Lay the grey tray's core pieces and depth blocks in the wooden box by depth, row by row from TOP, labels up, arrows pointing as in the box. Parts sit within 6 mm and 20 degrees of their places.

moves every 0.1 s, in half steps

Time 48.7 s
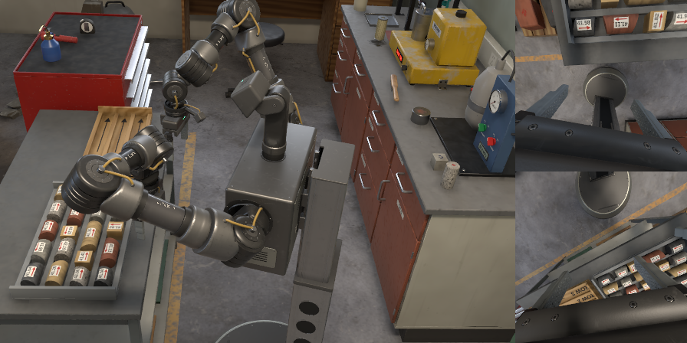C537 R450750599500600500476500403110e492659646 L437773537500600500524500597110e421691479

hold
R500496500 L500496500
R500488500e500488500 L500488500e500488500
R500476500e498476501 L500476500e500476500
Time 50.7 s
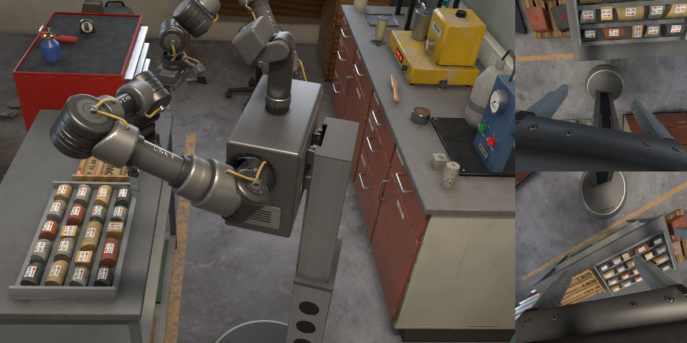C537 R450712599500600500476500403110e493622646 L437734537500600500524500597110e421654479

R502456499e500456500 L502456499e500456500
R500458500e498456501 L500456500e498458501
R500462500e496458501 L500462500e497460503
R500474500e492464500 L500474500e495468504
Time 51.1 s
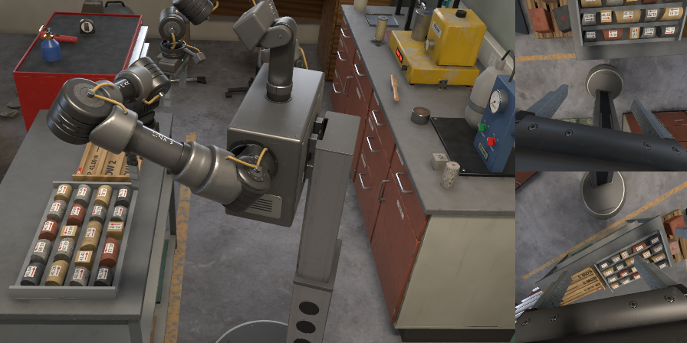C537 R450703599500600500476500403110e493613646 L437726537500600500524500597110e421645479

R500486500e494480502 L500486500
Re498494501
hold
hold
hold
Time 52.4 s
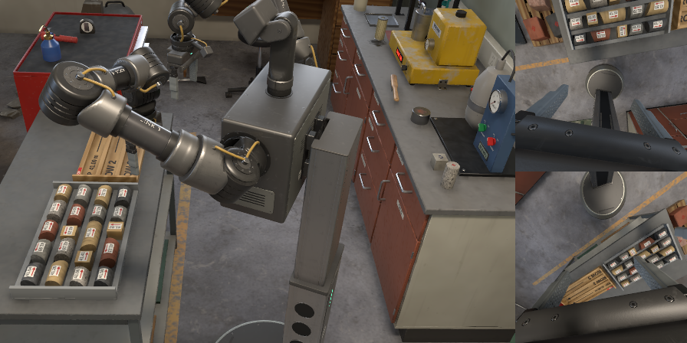C537 R457703609500600500464500407110e505611651 L437725550500600500536500593110e413643494

B500500436
B500500430
R503500501 B500500425
L501498502 B500500421
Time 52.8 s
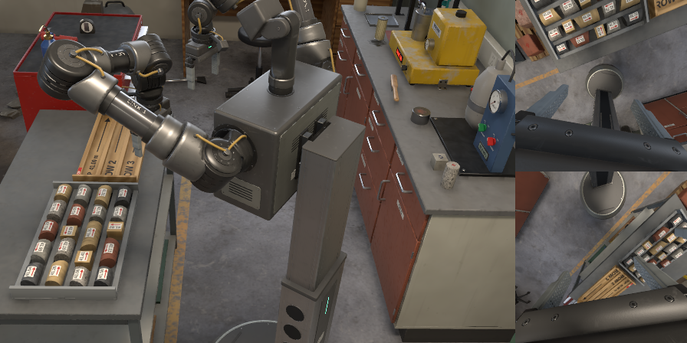C537 R470703623500600500446500416110e526611655 L438725569500600500554500584110e404643520

B500500419
B500500418
B500500419
L501500499 B500500422
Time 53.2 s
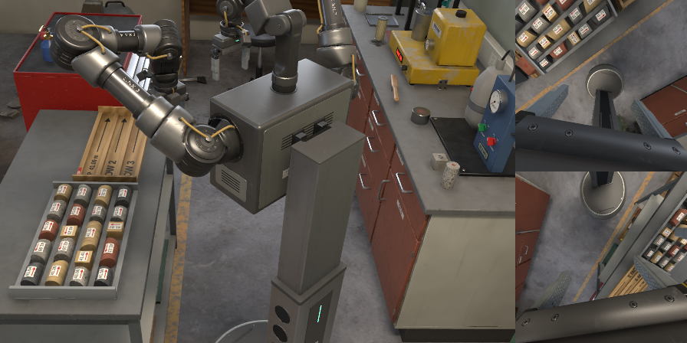C537 R490703637500600500427500432110e552611653 L446725592500600500573500568110e400643553

B500500425
B500500428
B500500434
B500500440
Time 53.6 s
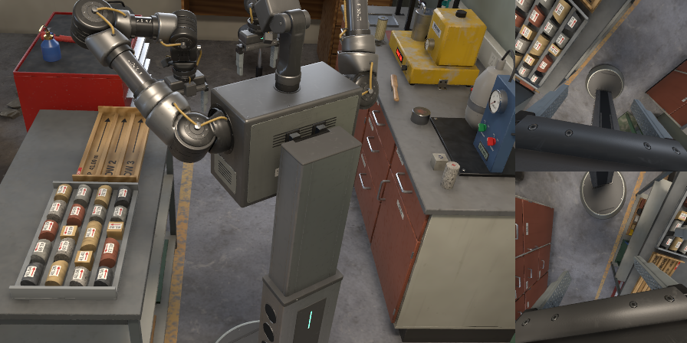C537 R510703644500600500414500449110e574611647 L457725610500600500586500551110e404643581

B500500450
B500500458
R497498497 B500500467
L497500497 B500500476
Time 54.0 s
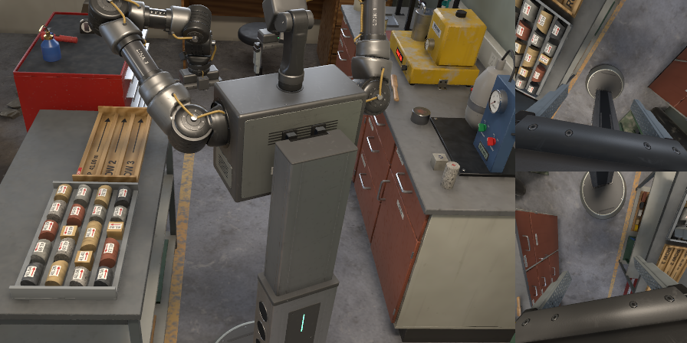C537 R523703646500600500408500461110e586611641 L466725619500600500592500540110e409643598

R496500499 B500500487
R496500500 L496500499 B502500496
B511500501
B524500503
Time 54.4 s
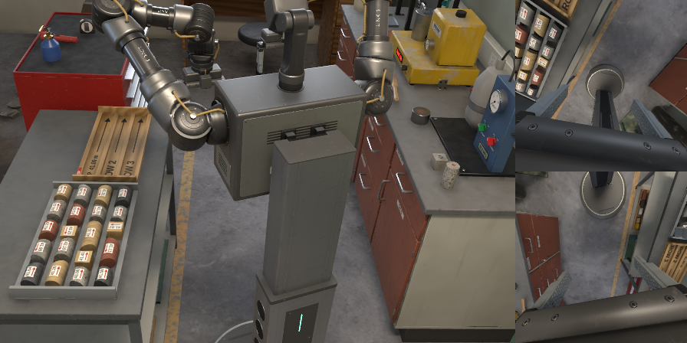C537 R524702647500600500407500463110e587611641 L467725621500600500593500537110e409643602

B537500504
B548500506
B556500506
B562500507
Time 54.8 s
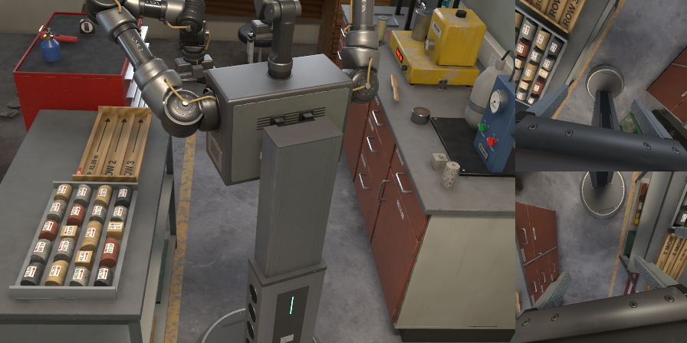C537 R515702666500600500408500461110e578611660 L458725639500600500592500539110e401643618

B563500507
B563501507
L501498496 B558501506
B551500504
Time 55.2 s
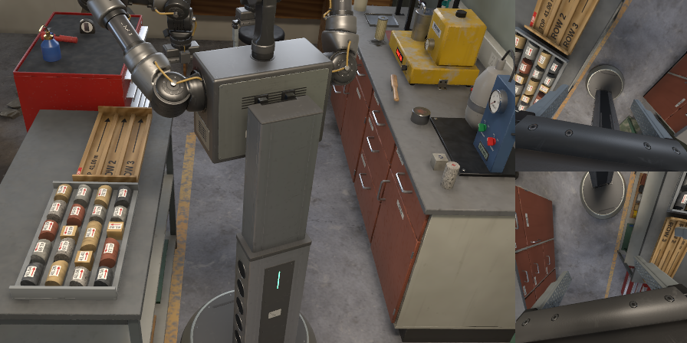C537 R504703687500600500409500460110e566611685 L447725660500600500591500541110e390643640

B541500503
B529500504
B516500502
B505500501
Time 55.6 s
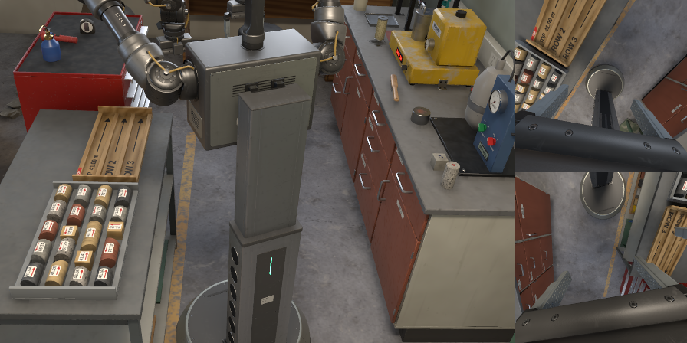C537 R496703703500600499409500459110e560611698 L440726675500600500591500541110e384643651

B500500505
B499500512
R500500500 B499500518
B500500524
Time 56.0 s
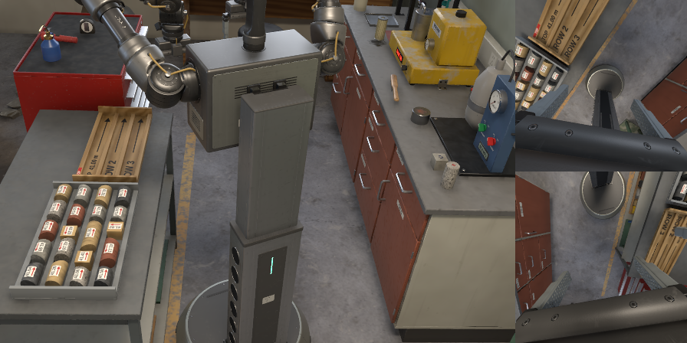C537 R495702701500600500410500457110e557611699 L439725671500600500590500543110e383643647

B500500530
B500500536
R500498496 B500500542
L501498494 B500500548
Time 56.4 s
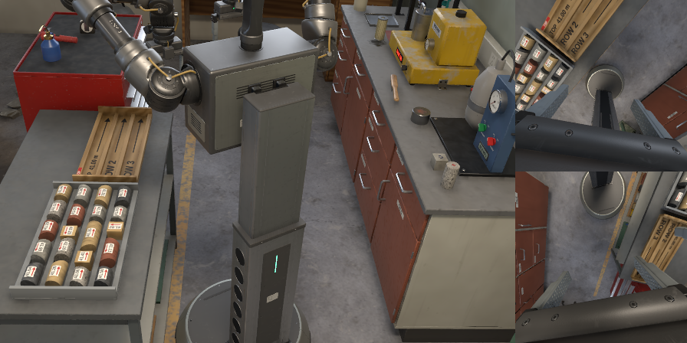C537 R484703699500600500415500447110e547611704 L432725664500600500585500553110e379643634

R499500497 B500500552
B500500556
R497500501 B500500562
B500500566
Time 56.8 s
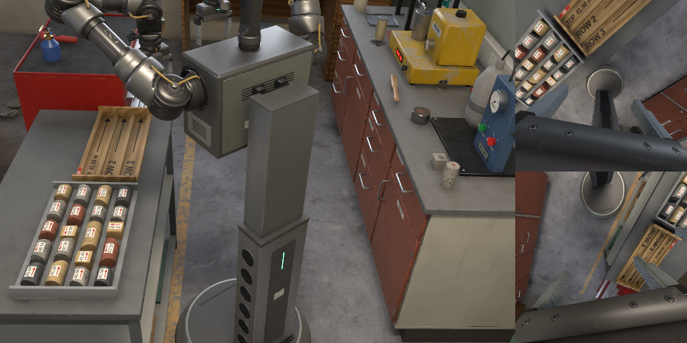C537 R468703694500600500425500433110e530611709 L423725650500600500575500567110e376643611

L500500497 B500500571
B500500574
B500500577
B500500580
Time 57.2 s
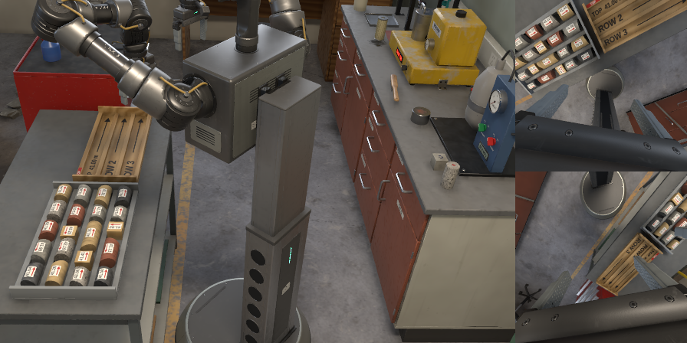C537 R450702682500600500442500419110e507611711 L416725630500600500558500581110e378643582

B500500582
R500500500 B500500583
B500500586
B500500585
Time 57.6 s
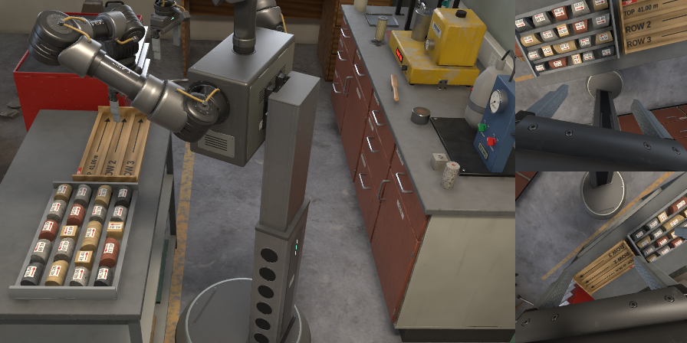C537 R435703668500600500461500408110e481611707 L413725609500600500539500592110e388643550

B500500586
B500500587
B500500587
B500500586
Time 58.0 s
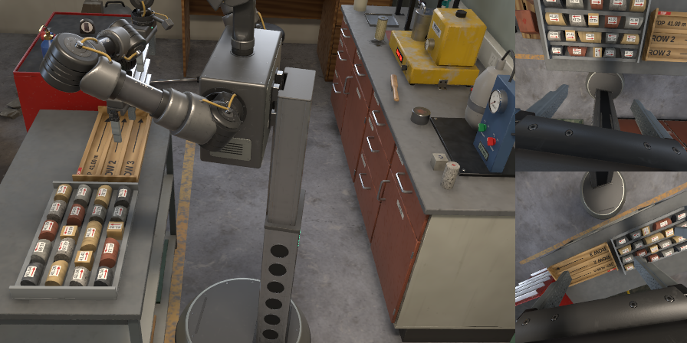C537 R420702644500600500489500401110e456611696 L416725581500600500511500599110e407643521

B500500583
R502500500 B500500583
B500500582
B500500578
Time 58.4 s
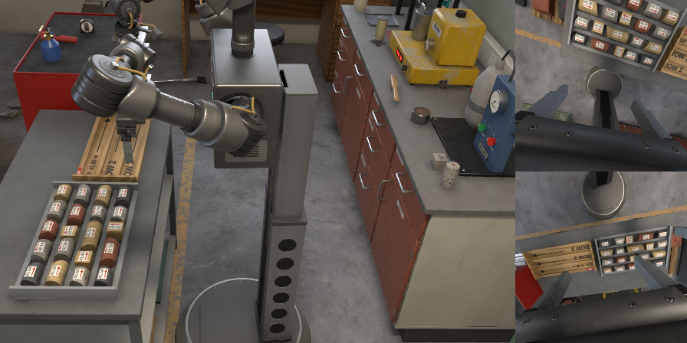C537 R414703620500600500514500401110e436611680 L425725559500600500486500599110e431643498

B500500573
B500500570
B500500567
B500500563
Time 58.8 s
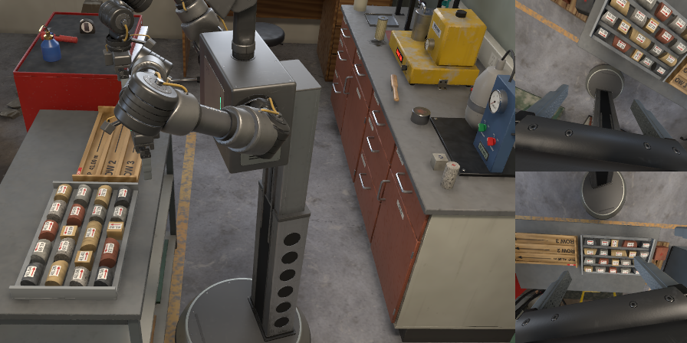C537 R413703599500600500534500406110e422611663 L437725542500600500466500594110e455643484

B500500559
B500500553
B500500549
B500500543
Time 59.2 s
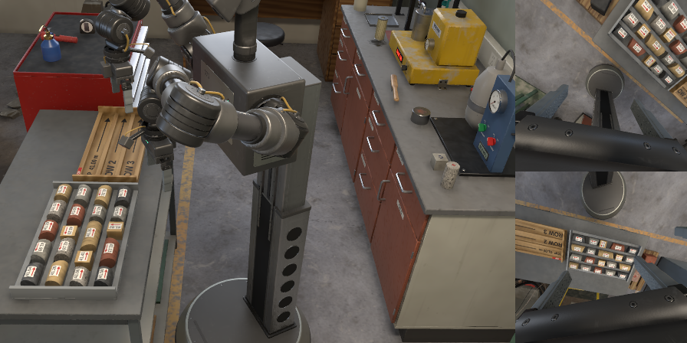C537 R415703584500600500549500413110e414611648 L449725531500600500451500587110e476643477

R498500504 B500500538
L499500502 B500500532
B500500526
B500500521
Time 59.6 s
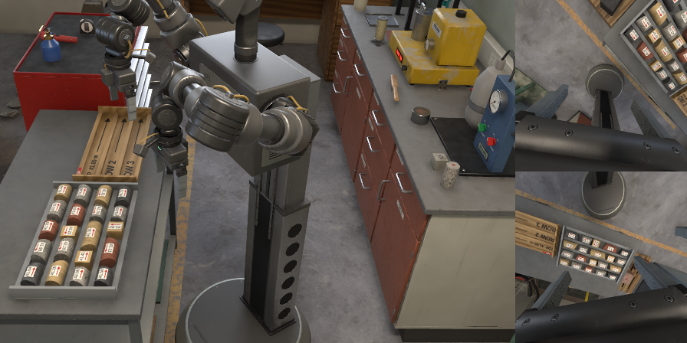C537 R418703575500600500558500418110e410611638 L456725525500600500442500582110e489643474

L499500502 B500500513
R501500503 B500500507
hold
L499498502
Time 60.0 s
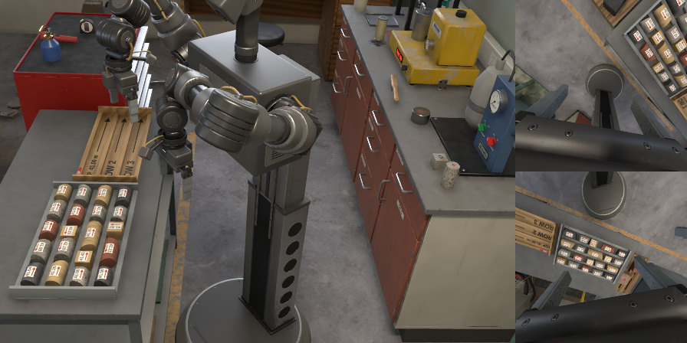C537 R419703572500600500560500420110e409611635 L459725524500600500440500580110e493643474

hold
hold
hold
R495504507500512500460 L501500498
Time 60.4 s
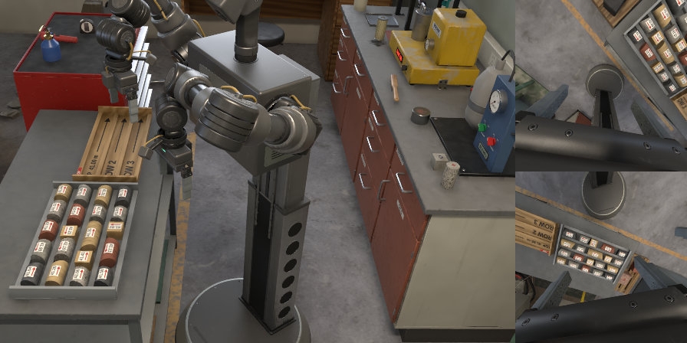C537 R419703572500600500560500420110e409611635 L458725524500600500440500580110e493643474

R488510514500528500460 L501500498e508488503
R480520522500546500460 L501500496500498500500e511484505
R472526529500560500500 L502500494500496500500e514482505
R470528533500568500465e453530521 L501500491500496500500e516488501
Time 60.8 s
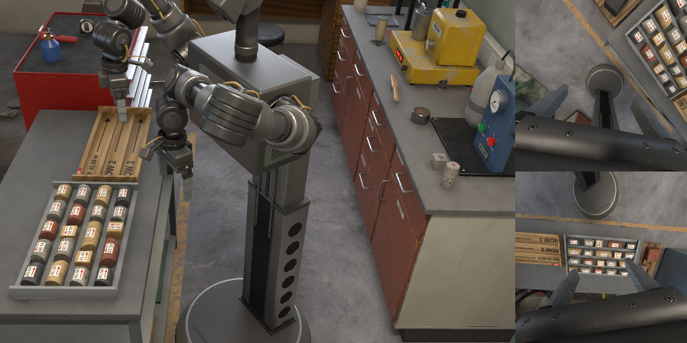C537 R414707577500600500528500404073e405613638 L459725523500600500439500579110e494640474

R469528534500572500500e450534523 L504498488500496500500e517488500
R468530531500572500500e461528524 L503500485500494500500e518488498
R467530533500574500500 L504500483500494500500e518488498
R469532534500574500500 L507500483500494500500e518494495
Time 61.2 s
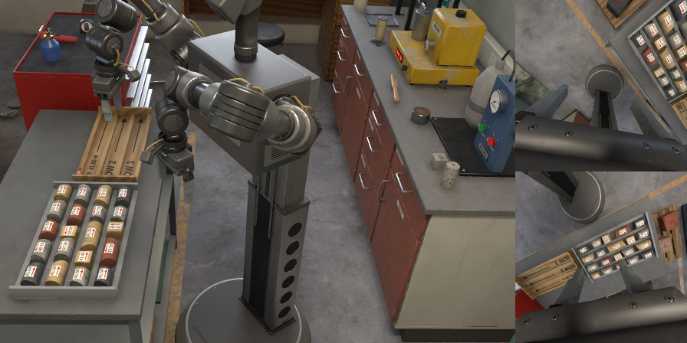C537 R408712583500600500483500401060e396619643 L459725520500600500436500577110e498638474

R470530535502572501500 L508498481500492500500
R469532534502572501500 L508500481500492500500
R470532533500572500500 L508500479500492500500
R467532533500574500500 L508500479500492500500
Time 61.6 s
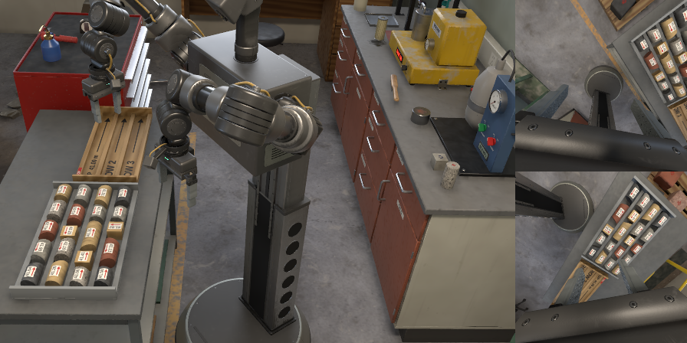C537 R401720591501600500432500427060e391624648 L461725516500600500432500573110e502638472

R467532533499572502500e465540529 L508500479500492500500
R469534534499574502500 L509500477500490500500
R470536535500574500500 L510500478500490500500
R469534534500572500500e471538528 L510498478500490500500
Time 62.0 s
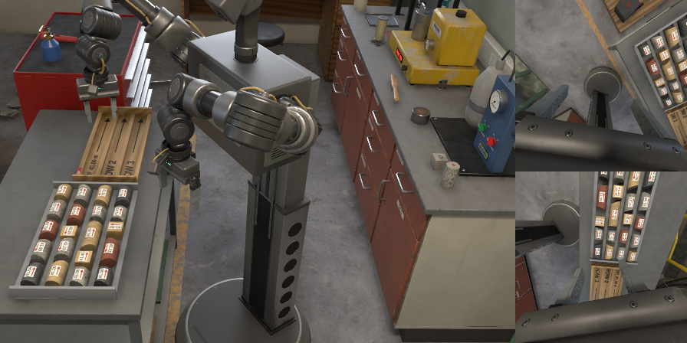C537 R395727598500600500404500471060e384631654 L463725511500600501427499568110e506640469

R469536534502572501500e467546530 L512500476498492499500
R469536534502572501500e472544529 L512500476498492499500e523496494
R469538534500574500500e479538530 L510500478500492500500e526492498
R467538533500574500500e477544533 L511498481500490500500e526490498
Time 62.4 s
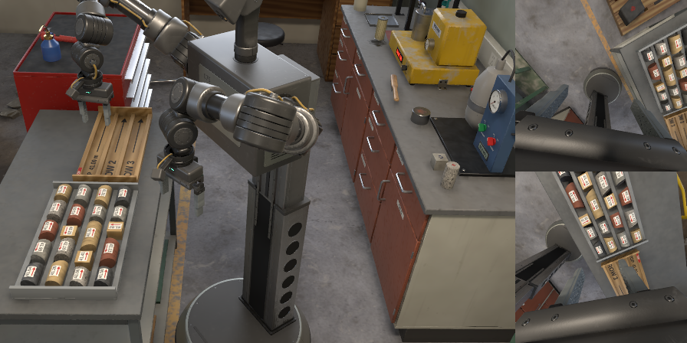C537 R389733604500600500401500515060e378640661 L465725507500600500424500565110e511639468

R469540534500572500500e474554533 L513500482500490500500e524492497
R469542534500572500500 L511500481500492500500
R467542533500572503500 L510500482500494500500
R467546533502574501500 L510500482500494500500
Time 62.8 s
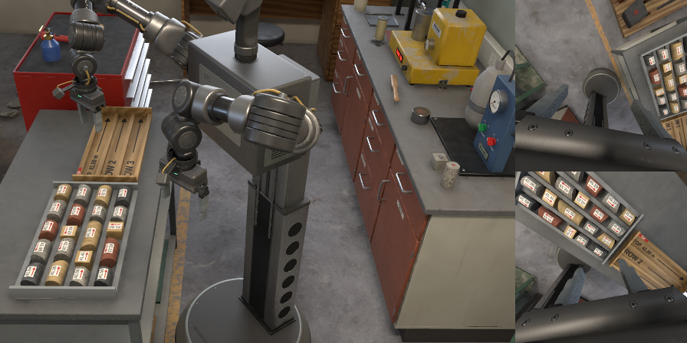C537 R381743612500600500426500567060e374650668 L467725503500600500420500559110e515639467

R470548533500572500500 L511500484500494500500
R470552533500572500500 L509500487500494500500
R470558535500572500500e492540526 L508500489500494500500
R470566533502568501500e486552527 L506500492
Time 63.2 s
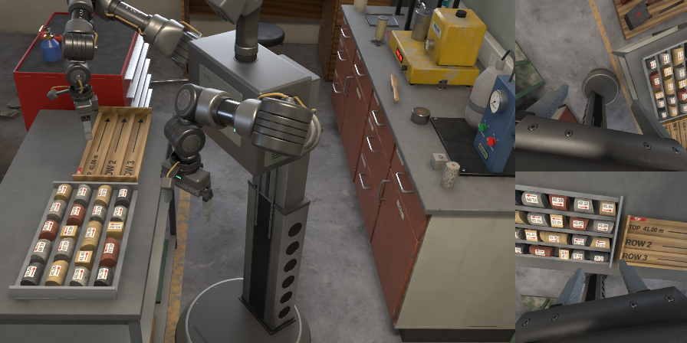C537 R375754619501600500468500595060e372659674 L469725500500600501417499556110e518640466

R473568528500560503500e486564524 L503498492498496499500
R481566521499544502500 L503500495
R489554512500524500500 L502500497500498500500
R497532505500510500500
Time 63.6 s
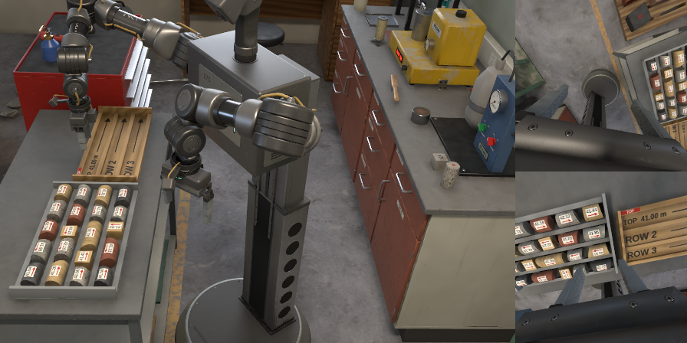C537 R372767622501600500495500600060e369670677 L469725499500600500416500555110e519640465

hold
hold
hold
hold
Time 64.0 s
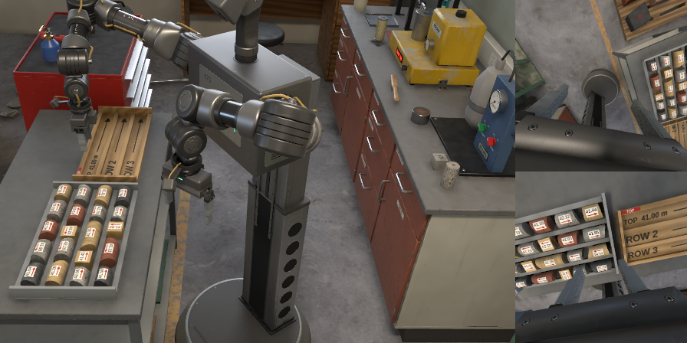C537 R372767622500600500495500600060e369671677 L470725499500600500416500555110e520640465

R496508492500512500500
R494516484500526500500e490518479
R493526471500542500500e485528472
R490534462500556500500
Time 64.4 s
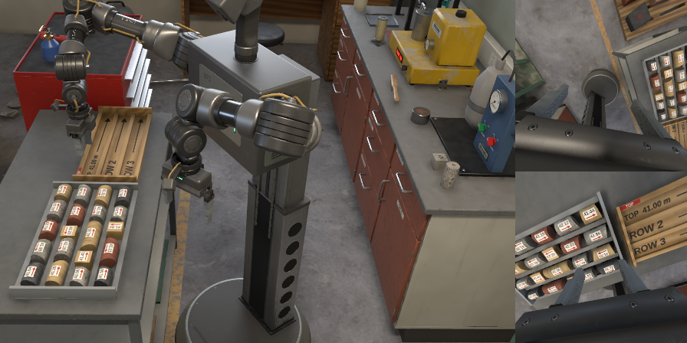C537 R371771618500600500517500599060e367674673 L470725499500600500416500555110e519640465

R488542455500564500500
R488544455500568500500
R489546456499570502500
R488548455500570503500
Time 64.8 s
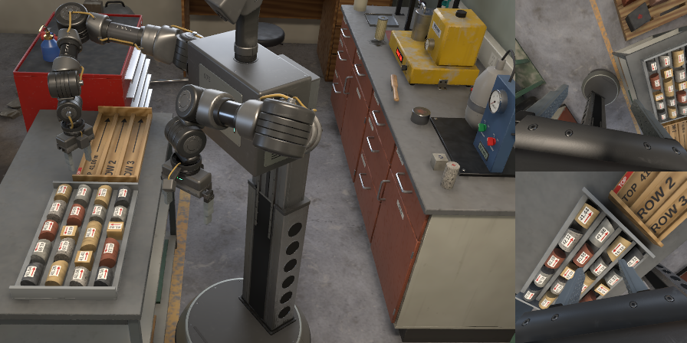C537 R368780609500600500561500579060e364680663 L469725499500600500416500555110e519640465

R488550455500570500500e490534444
R488554455500570500500e492534445
R489558456500570500500
R489562456499568502500
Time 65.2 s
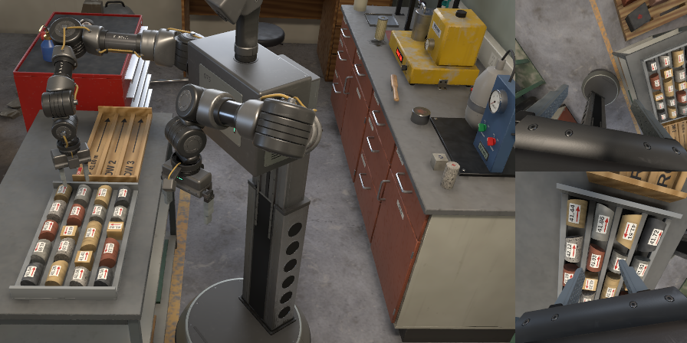C537 R366790601500600501589499546060e362688652 L469725499500600500416500555110e519640465

R490568459499564502500
R489572463499556502500
R492566473500540500500
R496554485500524500500
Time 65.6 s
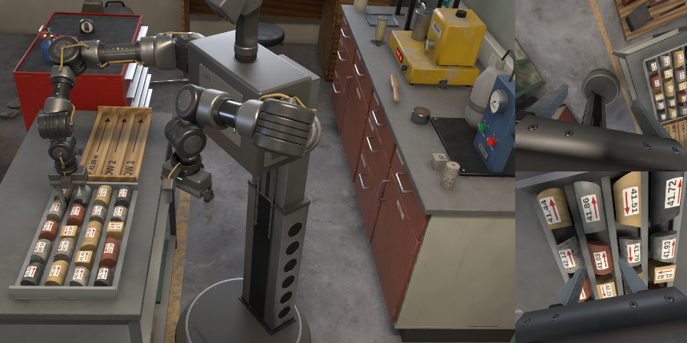C537 R364806593501600501600499507060e362699643 L469725499500600500416500555110e519640465

R499530494
hold
hold
hold
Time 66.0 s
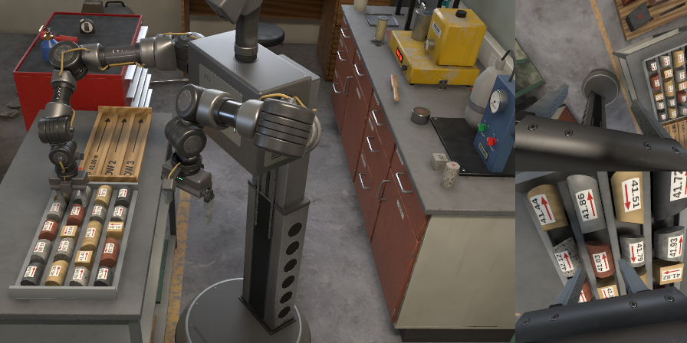C537 R364808593500600501600500504060e362702642 L469725499500600500416500555110e519640465

hold
R500516500499500502500
R500534500e503518492
R502550501e505528486
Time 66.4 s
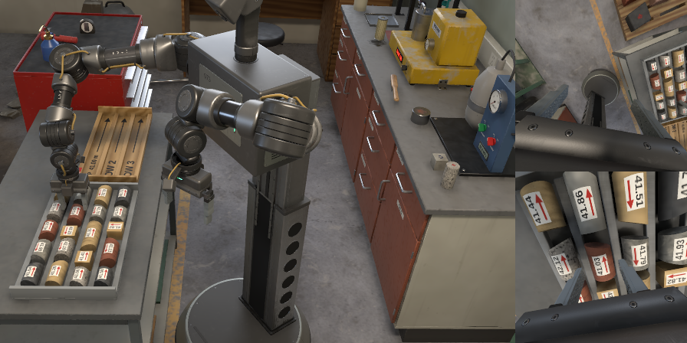C537 R364813593500600500600500504060e363704641 L469725499500600500416500555110e519640465

R500554500e506532487
R500546500
R501532498
hold
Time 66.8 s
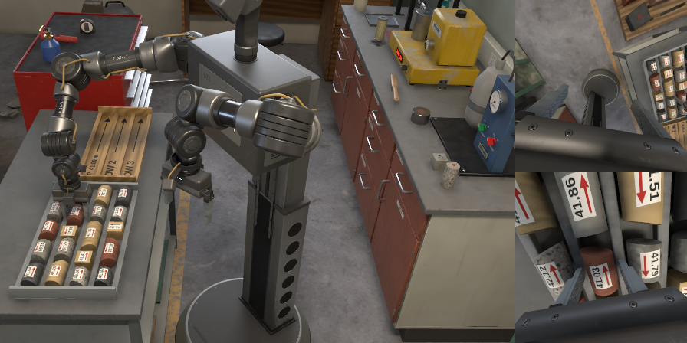C537 R364821593500600500600500504060e364710639 L469725499500600500416500555110e519640465

R500504500
R500500500
R500500500500500500470
hold
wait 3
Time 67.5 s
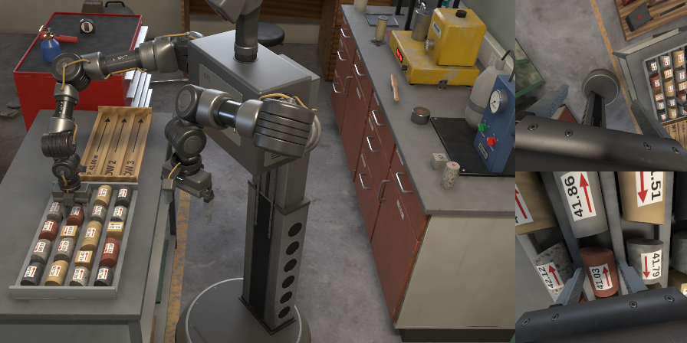C537 R364821593500600500600500504054e364711639 L469725499500600500416500555110e519640465

hold
hold
hold
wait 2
R500474500
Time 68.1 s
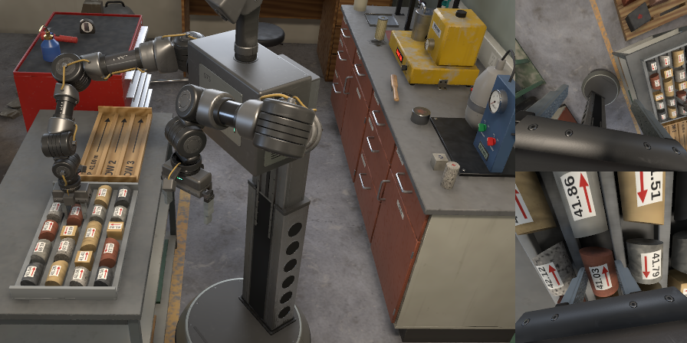C537 R364821593500600500600500504047e364711639 L469725499500600500416500555110e519640465

R500446500498500499500
R500416500
R501404508e490434525
R497416539
